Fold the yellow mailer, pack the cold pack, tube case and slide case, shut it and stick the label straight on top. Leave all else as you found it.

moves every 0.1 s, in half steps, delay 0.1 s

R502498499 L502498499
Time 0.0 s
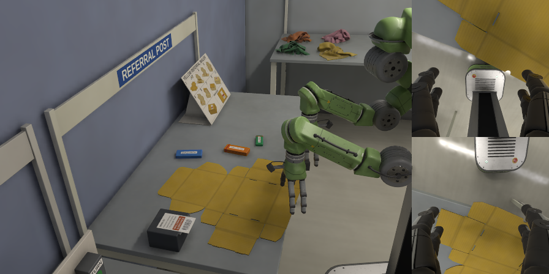C529 R587705576500600500503500400126t518426647i518574647m482574647r482426647e658670582 L561706512500600500496500600126t518574647i518426647m482426647r482574647e631665490

B499503495
B497510482
B494519465
R504498494 B492527450
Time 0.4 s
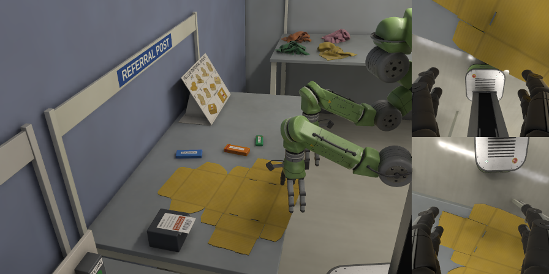C529 R590705578500600500498500400126t518426647i518574647m482574647r482426647e663670578 L561706515500600500502500600126t518574647i518426647m482426647r482574647e630665488

B491533440
B491535436
B491534438
B492530445
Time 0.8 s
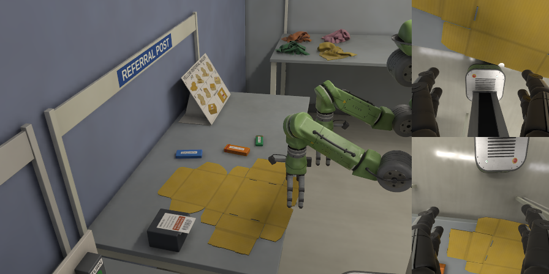C529 R605704576500600500479500402126t518426647i518574647m482574647r482426647e675670565 L564706520500600500520500598126t518574647i518426647m482426647r482574647e627665482

B493523456
B496514472
hold
L502500506
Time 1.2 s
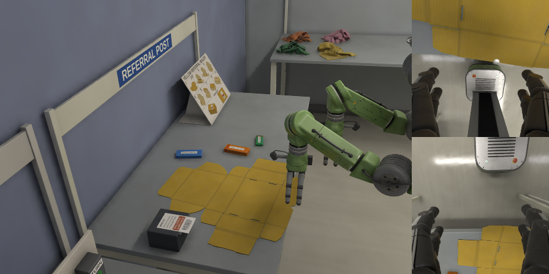C529 R611705575500600500470500404126t518426647i518574647m482574647r482426647e680670558 L565706523500600500529500596126t518574647i518426647m482426647r482574647e624665480

hold
hold
hold
hold
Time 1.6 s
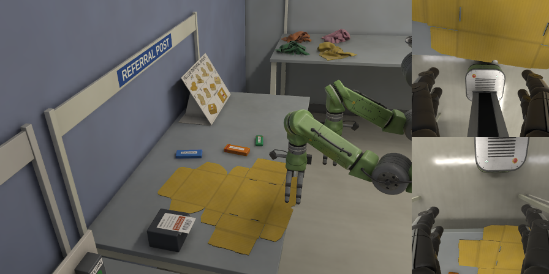C529 R611705577500600500471500404126t518426647i518574647m482574647r482426647e680670558 L565706525500600500529500596126t518574647i518426647m482426647r482574647e624665480

R478502497499502504500t500503500i500497500m500497500r500503500 L501500497500484500500
R449508501499504509500t500509500i500491500m500491500r500509500 L496502501500466500500
R420514509499504509500t500512500i500488500m500488500r500512500e438526515 L490506508500446500500e495504504
R400516516497504510500t500510500i500489500m500489500r500511500e459510510 L485510512500430500500e485512512
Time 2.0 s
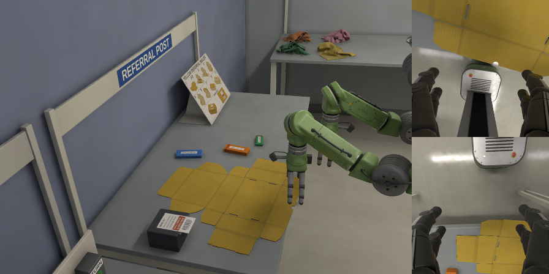C529 R600707577496600499469498405114t518435647i518565647m482565647r482435647e672674560 L564707525500600500505500600126t518574647i518426647m482426647r482574647e623666481

R391514523496506512500t500507500i500489500m500489500r500511500e467494509 L483512512500426500500e481510513
R392512529496508512500t500505500i500489500m500489500r500511500e469490509 L481512513500424500500e481508513
R392510535493508511500t500505500i500489500m500489500r500511500 L479514514500424500500
R395508539493510509500t500506500i500489500m500489500r500511500 L477516514501424502500
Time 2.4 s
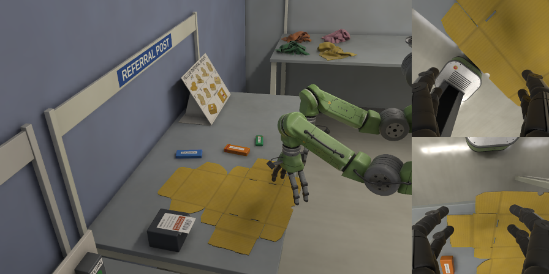C529 R577710583488599496464492407092t518444647i518551647m482551647r482449647e655670565 L560710528501600500450501587126t518574647i518426647m482426647r482574647e619669484

R414506534493510509500t500508500i500489500m500489500r500511500 L474518515501424502500
R443506524494508506500t500508500i500489500m500489500r500511500 L474518517500424500500
R472502512497506503500t500509500i500496500m500496500r500504500 L476516517500424500500
Rt500509500i500495500m500495500r500505500 L478516516501424502500
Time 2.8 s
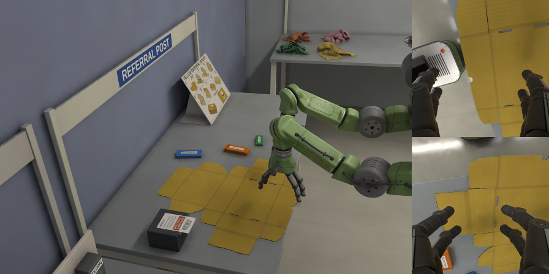C529 R563712588485599492460487410072t518452647i518540647m482540647r482460647e644670569 L554714531501600499414501551126t518574647i518426647m482426647r482574647e615672487

Rt500509500i500496500m500496500r500504500 L477518514501424502500
Rt500500499i500498499m500498499r500502499 L476518515503424501500
Rt500508499i500483497m500483497r500517497 L472518516503424501500
Rt500503500i500499500m500499500r500501500 L472520518500424500500
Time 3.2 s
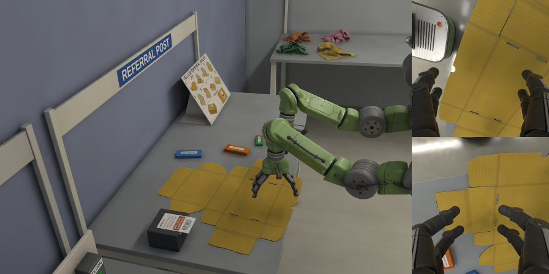C529 R563712588485598492459486410057t518461646i518533646m482533646r482467646e643670570 L548718535500600500401500489126t518574647i518426647m482426647r482574647e608677492

Rt500508499i500492499m500492499r500508499 L476520517500424500500
Rt500501500i500507501m500507501r500493501 L477518514501424502500
L479518512501424502500
Rt500498501 L479520514500424500500
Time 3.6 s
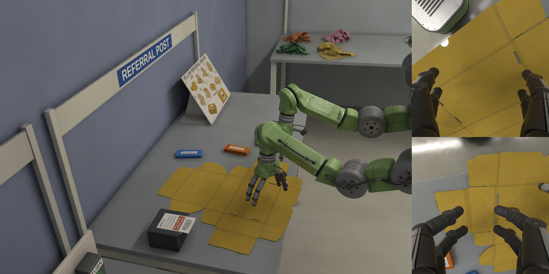C529 R563712588485598492459486410051t518466646i518533646m482533646r482467646e643670570 L542723539500600500423500436126t518574647i518426647m482426647r482574647e603678495

L481522511500424500500
L484524510501426502500
L491520505501440502500
Re483542506 L496518501503458501500e498500501
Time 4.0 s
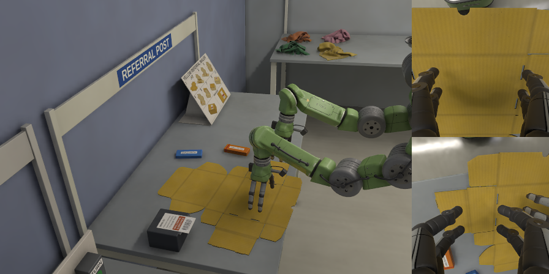C529 R563712588485598492459486410055t518464647i518535647m482535647r482465647e643670570 L538728542500600500466500406126t518574647i518426647m482426647r482574647e600679497

L502526499503478501500
L504536499500492500500
L502532499
L501524497
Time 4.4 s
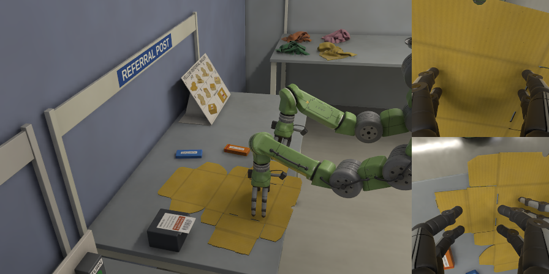C529 R563712588485598492459486410055t518464647i518536647m482536647r482464647e642675570 L538735542501600500476500403126t518574647i518426647m482426647r482574647e601680497

L501512497
hold
hold
hold
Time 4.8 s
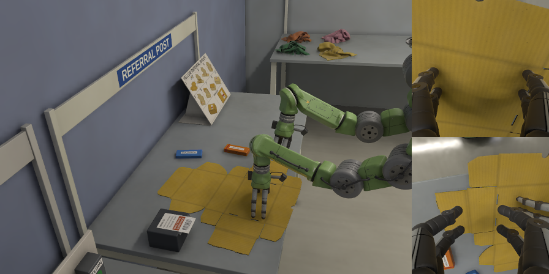C529 R563712588484598492459486410055t518464647i518536647m482536647r482464647e642675570 L538736542500600500476500403126t519575646i518426646m482426646r482575646e600680497

L519512493500498500500
L538514489500494500500
L562514485499492498500t500498501r500498501
L580514481499490498500
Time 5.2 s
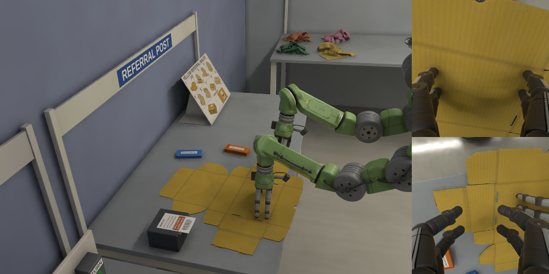C529 R563712588485598492459486410055t518464647i518536647m482536647r482464647e642675570 L544736541499600500479500402126t518575646i518425646m482425646r482575646e606684494

L588514478499488498500
L586514479501488496500t501497501
L571514480i500502501m500502501
L551514482r500498501
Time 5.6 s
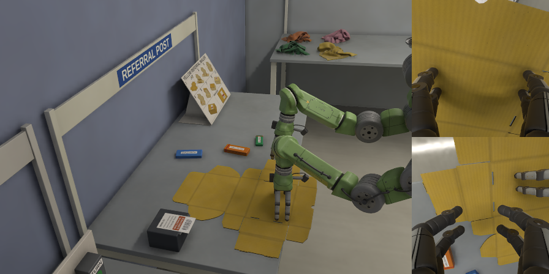C529 R563712588485598492459486410055t518464647i518536647m482536647r482464647e642675570 L560736537499600500487500401126t518575646i518425646m482425646r482575646e618690488

L530514490
Lt501496502
Li500503501
Lm500503501r500497501
Lt501495502
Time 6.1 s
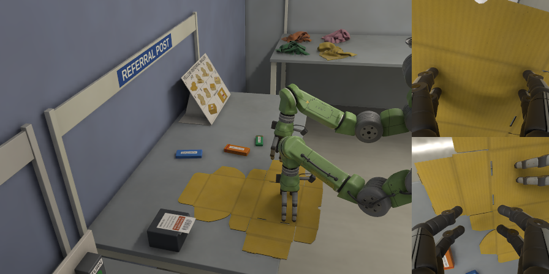C529 R563712588485598492459486410055t518464647i518536647m482536647r482464647e642675570 L563736537499600500487500401126t518575646i518425646m482425646r482575646e620691487

L511512494
R501500497500498500500 L511512494499498498500
R505500496 L514512493r500497501
R507498495500498500500 L518512492501498497500t502495502i500503502
R506498498500496500500 L519512493501496497500i500504502m500504502
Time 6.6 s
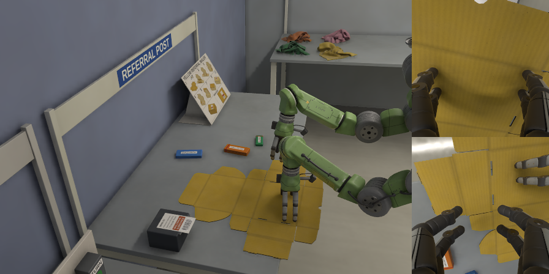C529 R563712588485598492460486409055t518464647i518536647m482536647r482464647e642675570 L564736536499600500487500401126t518575647i518425646m482425646r482574646e621691486

R506500498 L515512495t501495501
Lt501495501
L509514495
Lm500505502
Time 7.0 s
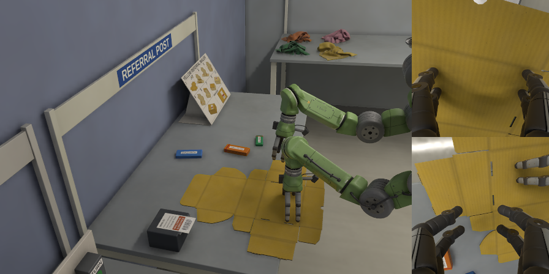C529 R564712588485598491461486409055t518464647i518536647m482536647r482464647e643675570 L565736536499600500489500401126t519574646i518425647m482425646r482574646e622692486

Li500505502
hold
Lm500506502
R496500501498498501500 Lt500496502
R469512515487494498500 L511522494r500497502
R440524529475488494500 L513528494
R425530539468486494500 Li500505502m500506502
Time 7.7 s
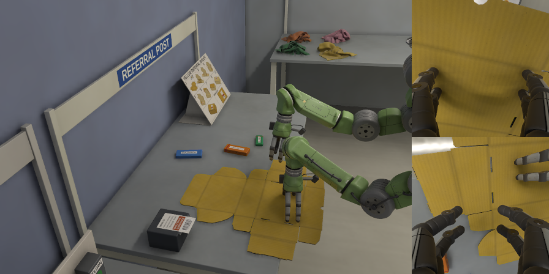C529 R558715590488597481465478409055t518464647i518536647m482536647r482464647e634673575 L565736536498600501489500401126t519574647i518425647m482425646r482575647e622692486

R426534538469486496500 L511530494499500498500t500495502
R443538530473488497500 L512530492501500504500r500495502
R462540519480492498500 L512530492504500511500i500505501
R484534508489496499500 L512530492505500513500t500494502
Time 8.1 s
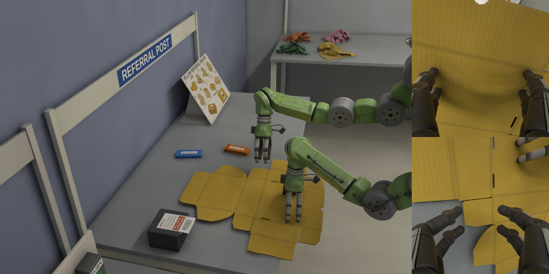C529 R545723596495592461472461412055t518464647i518536647m482536647r482464647e618665587 L566736536492600503489502401126t519575646i518426647m482426646r482576646e625694484

R497526499 L512530492505500515500r500494502
R499526496 L510532492505500515500t500493502
R495528493 L508532493505500513500r500493502
R490520484 L506530494502500506500
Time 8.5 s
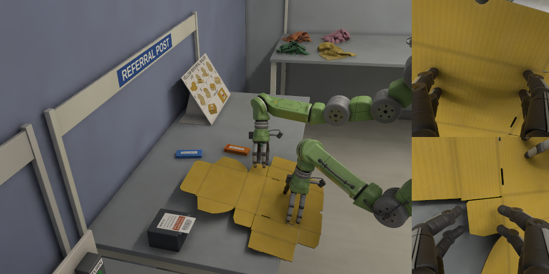C529 R545728596495591459473459413055t518464647i518536647m482536647r482464647e617665588 L566736536479598507489505401126t518575646i518426646m482426646r482575646e630696480

R489512474 Lt501492502i500505502
R490504472 Lt501492503r500493502
R493496475 Lm500506503
R500478481498500501500 Li500505503r500492503
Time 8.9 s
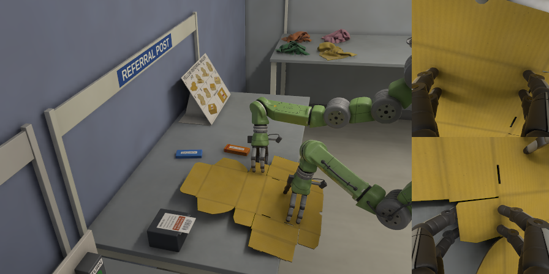C529 R543730591494591460473460413056t518463647i518536647m482533646r482464647e616667585 L566736536477597507489505401126t518575646i518426646m482426646r482575646e632697478

R504462486496500501500t500502499 Lt501491504
R501462485 L504528494496500489500
R493470481502500499500t500504499 L502528495493500481500
R484478472508500497500t500503500 L503528497492500477500m500507502r500492503
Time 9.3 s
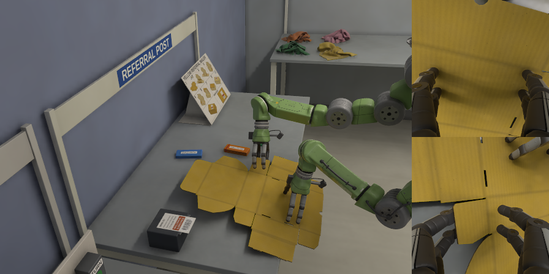C529 R543722588494591459473459413056t518464646i518536647m482535647r482464647e618667583 L566736536482598506489504401126t518574647i518426647m482425647r482575646e630696480

R477484459511500494500t500503500 L502528495491500475500
R472494450513500494500 L504528494491500475500
R470504445513500495500 L506528494493500479500m500508503r500492504
R475508439514500497500 L509528495495500485500i500506502
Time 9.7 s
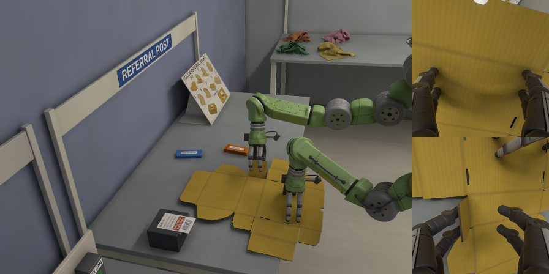C529 R538721578497595468472468410054t518465646i518536647m482536647r482464647e613665577 L565736536496600501489501401126t518574647i518426647m482425646r482575646e623693485

R479508440514500497500
R483516445513500495500r500501500 L510528492t500492502r500491503
R486522452511500496500r500502500 Lm500508503
R489526463t500499500 Lt500492502i500506502
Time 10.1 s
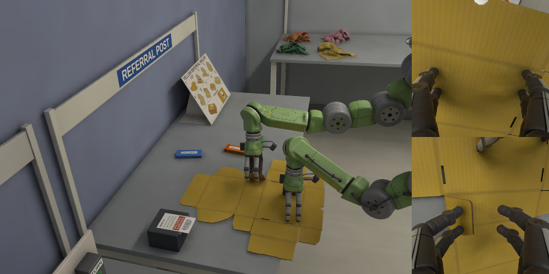C529 R534724567500597476471477407053t518466646i518536647m482536647r482463647e611664571 L565736536498600501489500401126t519574647i518425647m482425646r482574647e622692486

R491524475502500499500
R495520485
R497514492r500503499 Lm500509503
R501508496 Li500507502m500509504
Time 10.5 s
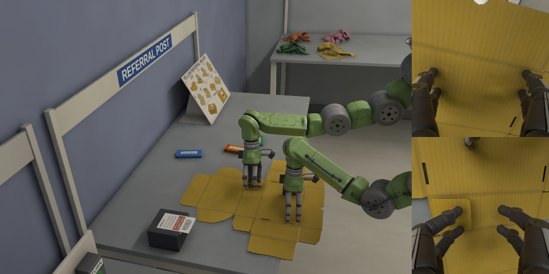C529 R533729562501598478471479407054t518465646i518536647m482536647r482464647e608665567 L565736536498600500489500401126t519574646i518425646m482425646r482574647e622692486

Rr500502500e502494499
R500500500e500490500 Lm500510504e504512494
Re500498500 Le504512494
hold
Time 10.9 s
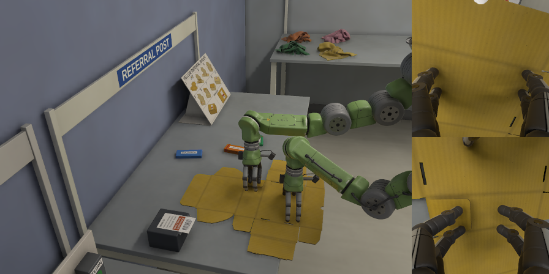C529 R533729562501598478471479407054t518465646i518536647m482536647r482466646e609664567 L565736536498600500489500401126t518574646i518426646m482425647r482574647e622692486

Rr500499500 Li500507503
hold
R501498502
R504486511r500498500 Lm500511503
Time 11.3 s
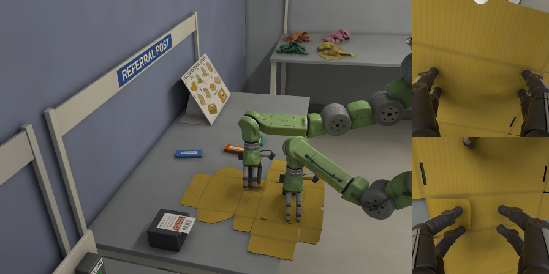C529 R533729562500598478471479407054t518465646i518536647m482536647r482466646e609664567 L565736536498600500489500401126t518574646i518426646m482425647r482574647e622692486

R509472525 Lr500491503
R513458544
R518448559500500500500
R519438561 Lm500511504
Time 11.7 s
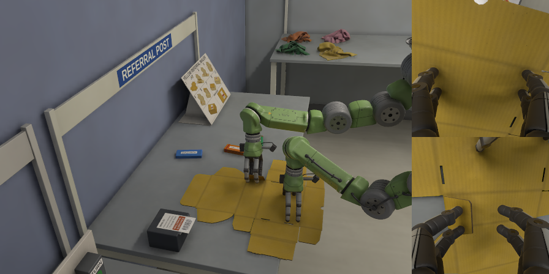C529 R535720571500598478471479407054t518465646i518536647m482536647r482464646e611663571 L565736536498600501489500401126t518574646i518426646m482425646r482574646e622692486

R523440549501500502500
R545468514506502506500e547532496 Le504506494
R569500480512502515500e586578472 Le504504494
R587516459514502521500 L508510493t500492503i500507503m500511504
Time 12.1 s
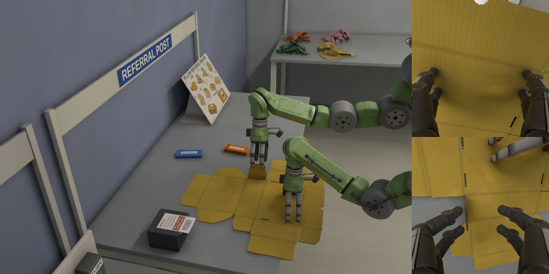C529 R545713575493598482471481406055t518465646i518536647m482536647r482464646e622670571 L565736536498600501489500401126t518574646i518426646m482426646r482574646e622692486

R599518451514502523500 L504472494
R607520448515502524500 L480450503499506498500i500507503m500511504
R611518447517504526500 L437462513502518499500t500503500i500499500m500499500r500501500
R611520447517504526500 L410488516500524500500t500506498i500495498m500493498r500506498
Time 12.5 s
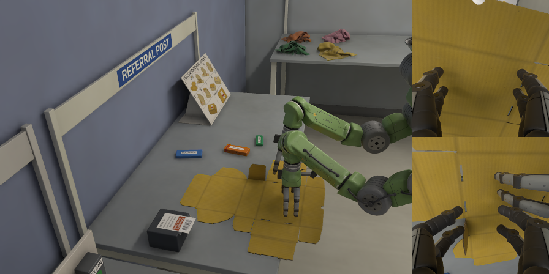C529 R566716565473596495472487405055t518465646i518536647m482536647r482464646e654686561 L559729537500600500483500401120t518568649i518432649m482435650r482567649e616688489

R609522447515502524500 L400502518500524500500t500506498m500491497r500507498
R609522447515502524500 L417514516500520500500i500496498r500505498
R609522447515504526500 L455532509t500502499
R608522450515504526500 L489544499
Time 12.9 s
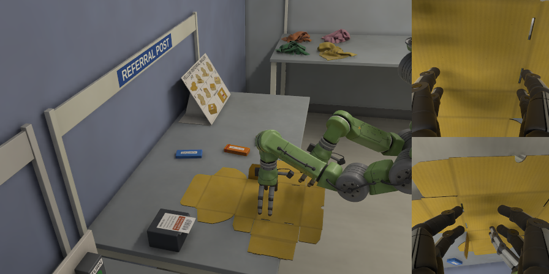C529 R586720556457590506472493404055t518465646i518536647m482536647r482464646e680691560 L543731540501600499470500405126t518573647i518427647m482427647r482573647e605682495

R604522451515502526500 L509550495
R590534454515502524500 L513546495
R558566461512502523500 L515546495
R525598468510502518500 L513546494499500496500
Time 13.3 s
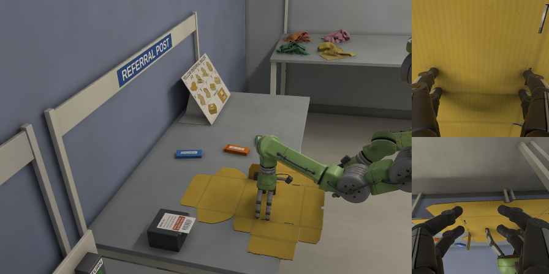C529 R608729545439577518470499405055t518465646i518536647m482536647r482464646e702688585 L543736540498600501470500404126t518576646i518426646m482427647r482575646e604683495

R501612472505500509500 Lt501497501m500499499
R485598480 Lm500498499
R461552499 Lt501496502r500497501
R448506514 Lt501495502
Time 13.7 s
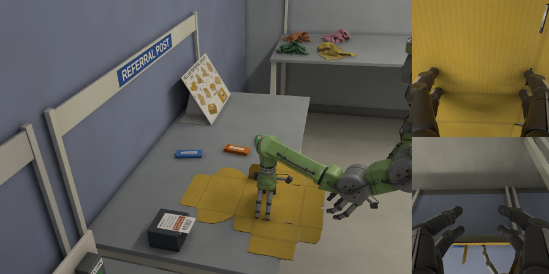C529 R605747542436574521470501405055t518465646i518536647m482536647r482464646e697692584 L543736540499600501470501405126t518576645i518426646m482427647r482576646e604683495

R460468512 Lm500498499
R477446506 Lt501494503r500497502
R479438505 Lr500497502
R471434508499500498500 Lr500496502
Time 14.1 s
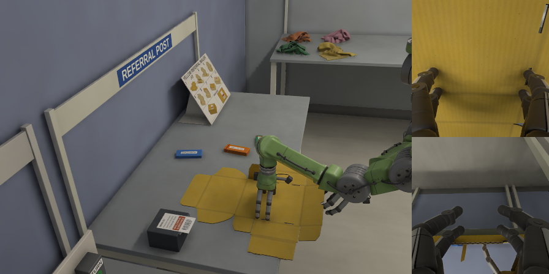C529 R599738544436574520470500405055t518465646i518536647m482535647r482464646e698692580 L543736540499600501470500405126t518576646i518426646m482426646r482575646e604683495

R459436510497500491500 Lt501493503m500498500
R450444513496500482500 Li500501501
R440456517495500480500
R433470519495500480500 Lt500493502
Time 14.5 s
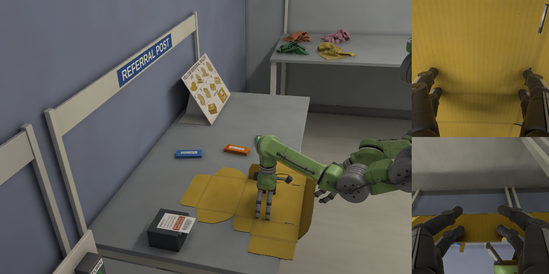C529 R591727546444581518470500405055t518465646i518536647m482535647r482464646e692694568 L543736540498600500470500405126t518575646i518425646m482426647r482575647e604683495

R429486520495500480500 Lt501493502r500496501
R427502521493500481500 Lt501492502
R431520522493500481500
R441532518495500485500 Lt501492503
